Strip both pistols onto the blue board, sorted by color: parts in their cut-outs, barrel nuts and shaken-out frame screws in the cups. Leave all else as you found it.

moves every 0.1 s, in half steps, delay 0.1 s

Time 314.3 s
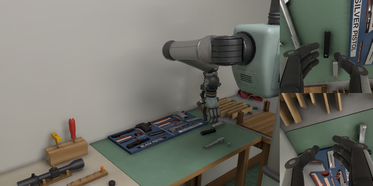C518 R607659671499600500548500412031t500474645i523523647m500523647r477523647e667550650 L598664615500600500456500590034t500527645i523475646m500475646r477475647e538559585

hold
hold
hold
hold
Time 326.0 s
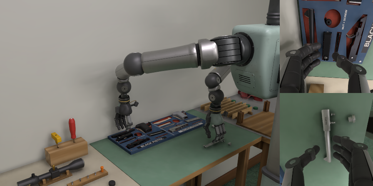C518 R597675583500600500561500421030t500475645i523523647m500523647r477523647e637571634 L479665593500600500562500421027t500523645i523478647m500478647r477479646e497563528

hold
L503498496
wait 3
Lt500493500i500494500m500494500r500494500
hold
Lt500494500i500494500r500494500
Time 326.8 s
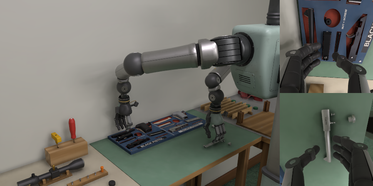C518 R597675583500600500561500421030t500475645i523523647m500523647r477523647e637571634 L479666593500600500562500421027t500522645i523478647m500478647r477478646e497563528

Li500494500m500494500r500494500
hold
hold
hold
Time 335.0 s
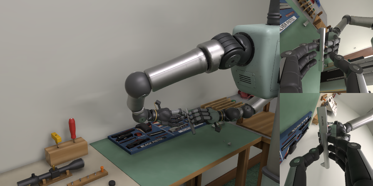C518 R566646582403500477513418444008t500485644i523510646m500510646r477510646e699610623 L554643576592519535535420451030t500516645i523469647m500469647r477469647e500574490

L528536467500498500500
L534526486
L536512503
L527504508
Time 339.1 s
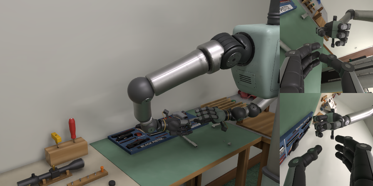C518 R575646584403500477513418444029t500482645i523529646m500529646r477529647e706606624 L564652570592519536535420451000t500492635i523477647m500477647r477478646e502578489

hold
hold
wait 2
R502510502500500488500 Lt500523509i500508500m500508500r500508500
R497524506496502471500 Lt500526509i500505500m500504500r500504500
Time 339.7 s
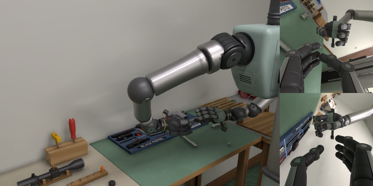C518 R575647583403501477512418444026t500485645i523529646m500529646r477529647e706606624 L564652570592519536535420451000t500493635i523477647m500477647r477478646e502578489

R494544513493504447500 Lt500527508i500501500m500500499r500500501
R499560520490506424500 L502498500502500502500t500522504i500494500m500494500r500493500
R516552528491512416500 L506500501507502507500t500513501
R532536530493516418500e450438558 L508504501516504514500t500508499
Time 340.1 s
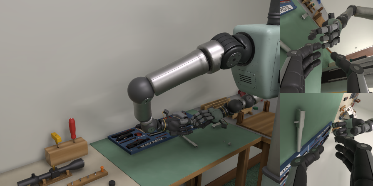C518 R574656586409535478480416449026t500485645i523529646m500529646r477529647e703601630 L564652570591519536536421451022t500519646i523480647m500479646r477479647e502578489

R548520535496518421500 L514506504527508524500r500498500
R560510536500520425500 L517510506540514535500
R566506535501522430500 L521512507549518543500t500501500
R576502538503524428500e389440530 L522512505554524547500
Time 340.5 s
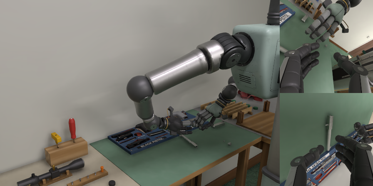C518 R584663593440579486432440458026t500485645i523529646m500529646r477529647e692588641 L566654571590527535544439434033t500527645i523475647m500476647r477475647e501577489

R583500541506526426500e383442519 L520514505554528551500
R576496536508524437500e397442513 L519514507559534556500
R553492523508516457500e419446505 L520514505561540556500
R531494510503508476500e451464502 L518510504559546556500
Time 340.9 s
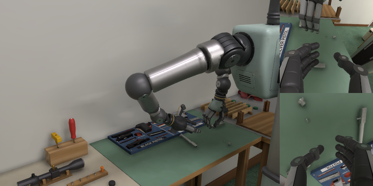C518 R602664602486599497405486472026t500485645i523529646m500529646r477529647e671576646 L570658573581549531537498407033t500527645i523475647m500476647r477475647e500575490

R516498502e478484499 L514510504557550556500
Re490496499 L512508504555556556500
R503500496500500498500 L510506501551560555500
L504502501546564552500
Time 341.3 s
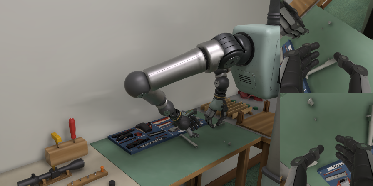C518 R604664603493600498404493474026t500485645i523529646m500529646r477529647e665571647 L572661574570566527496541409033t500527645i523475647m500476647r477475647e499574493

R502498498 L502500498544568552500
L502498498540570550500
L502494498536574547500
L498492498530576546500
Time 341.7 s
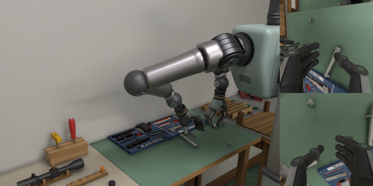C518 R604664603494600498404494474026t500485645i523529646m500529646r477529647e664571646 L572662573551583520432554450034t500527645i523475647m500476647r477475647e498574499

L497488496528580546500e496498558
L495486495523582543500
L493482495517586541500
L493478493513588538500
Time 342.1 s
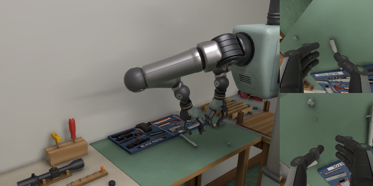C518 R604664603494600498404493474026t500485645i523529646m500529646r477529647e664571646 L569659572531594512405530513034t500527645i523475647m500476647r477475647e498574510

L493476495509586538500e504474595
L493474495503586535500e505438618
L491470495498586534500e511416629
L491474495495568526500e517426601
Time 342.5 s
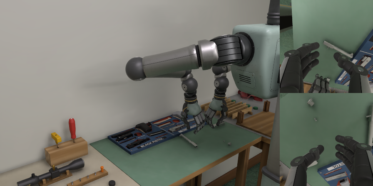C518 R604664603494600498404494474026t500485645i523529646m500529646r477529647e664571646 L566654571510599504430504571034t500527645i523475647m500476647r477475647e498568530

L495482495496544518500e515448567
L499490494497520508500e510470534
hold
L500498498500500500500
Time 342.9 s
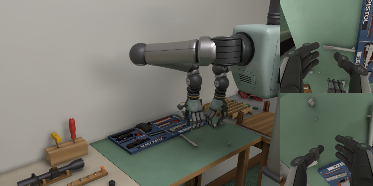C518 R605664603494600498404493474026t500485645i523529646m500529646r477529647e664571646 L565651571500600500453500588034t500527645i523475647m500476647r477475647e501556546

L502500498500500500500
hold
hold
B500502502
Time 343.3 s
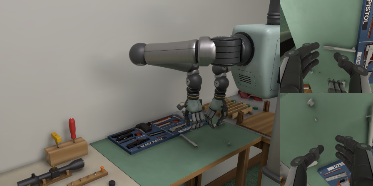C518 R604664603494600498404493474026t500485645i523529646m500529646r477529647e664571646 L564651571500600500453500588034t500527645i523475647m500476647r477475647e501556546

B500512512
B500527528
B499540542
L485502490 B498546548
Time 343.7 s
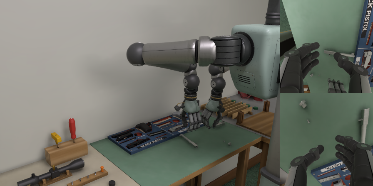C518 R595664599493600497405492469026t500485645i523529646m500529646r477529647e655571645 L557651564499600499448500585034t500527645i523475647m500476647r477475647e496556538

B499542544
B499532533
B500516517
hold
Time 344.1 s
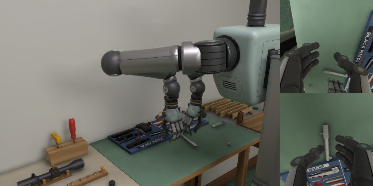C518 R568664581495600498410495458026t500485645i523530646m500529646r477529647e623571636 L535652542501600501438500579034t500527645i523475647m500476647r477475647e480556510

hold
hold
hold
hold
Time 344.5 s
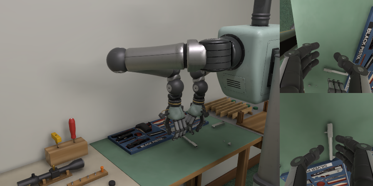C518 R572664585494600497409493458026t500485645i523529646m500529646r477529647e623571636 L539651546500600500438500579034t500527645i523475647m500476647r477475647e480556510

hold
hold
hold
hold
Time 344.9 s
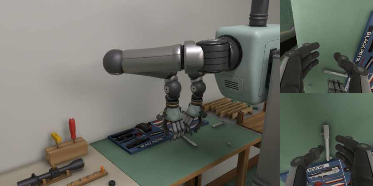C518 R570664583494600497410494458026t500485645i523529646m500529646r477529647e622571636 L536651544500600500438500579034t500527645i523475647m500476647r477475647e479556508

R504506501
R502516498e494494499
R502532498e494494499
R504544501e500508498
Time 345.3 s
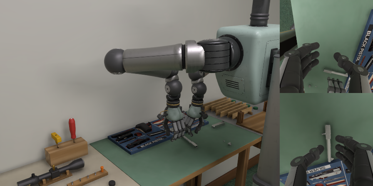C518 R571667583494600497410493458026t500485645i523530646m500529646r477529647e622571636 L537651544500600500438500579034t500527645i523475647m500476647r477475647e479556509

R506536501
R506522501
R504510501500500502500
L502498498
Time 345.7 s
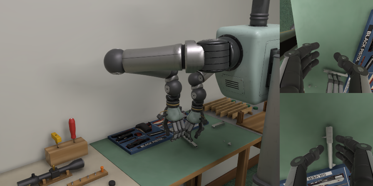C518 R571674583494600497410493458026t500485645i523529646m500529646r477529647e621573635 L537651544500600500438500579034t500527645i523475647m500476647r477475647e479556509

hold
hold
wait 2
R500498498
hold
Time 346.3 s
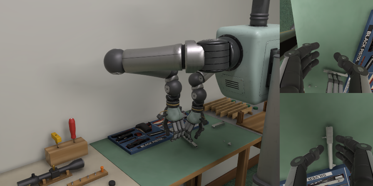C518 R571674584494600497410493458026t500485645i523529646m500529646r477529647e622573635 L537651544500600500438500579034t500527645i523475647m500476647r477475647e479556509

R500498498
hold
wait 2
R503502496500502500500
R501504492
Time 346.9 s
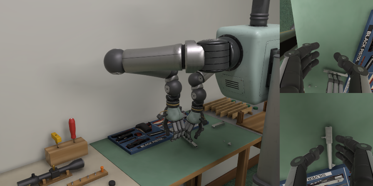C518 R571674583494600497410493458026t500485645i523529646m500529646r477529647e622573635 L537651544500600500438500579034t500527645i523475647m500476647r477475647e479556509

R501506490
R501506492
R503508494
R503508496
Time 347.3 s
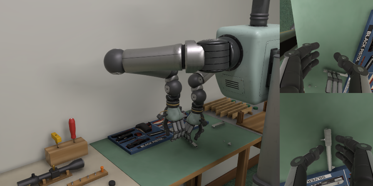C518 R571675582494600497409493459026t500485645i523529646m500529646r477529647e621575634 L537651544500600500438500579034t500527645i523475647m500476647r477475647e479556509

R502508498
R502508500
R502510500
R502510500
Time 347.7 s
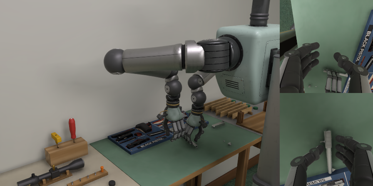C518 R571677582494600497409493459026t500485645i523529646m500529646r477529647e621576633 L537651544500600500438500579034t500527645i523475647m500476647r477475647e479556509

R502508498
R502508498
R502510498
R502510498
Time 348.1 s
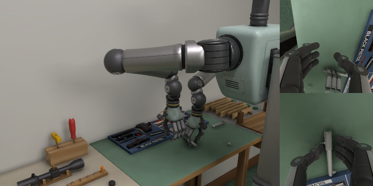C518 R571679582494600497409493459026t500485645i523529646m500529646r477529647e621577633 L537651544500600500438500579034t500527645i523475647m500476647r477475647e479556509

R502508498
R502498498
R500498498t500499501
hold
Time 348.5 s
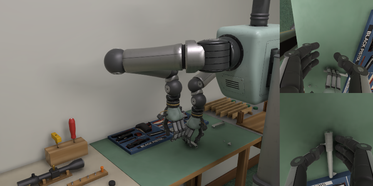C518 R571680582494600497409493459026t500486645i523529646m500529646r477529647e621578633 L537651544500600500438500579034t500527645i523475647m500476647r477475647e479556509

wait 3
R502502500
hold
R500504498t500501500
hold
